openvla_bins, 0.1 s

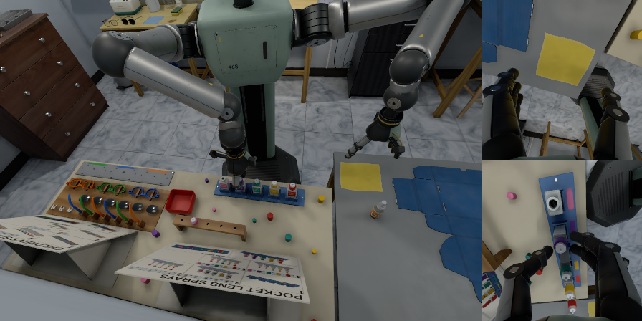R 3 66 833, 12 60 79, 28 -79 55, 27, tips 0 -23 145, 23 21 147, 0 21 147, -23 96 135. L 441 -27 795, 12 59 80, -99 11 7, 126, tips 0 76 145, 23 -74 147, 0 -74 147, -23 -74 147. Base. Camera 1557, -12 -60 -79

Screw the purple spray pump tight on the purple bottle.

128 128 128 128 127 127 54 128 128 128 128 128 128 128 128 128 128 129 127 128 128 128 128 128 128 255 128 128 128 128 128 128 128 128 128 128 128 128 128 128 128
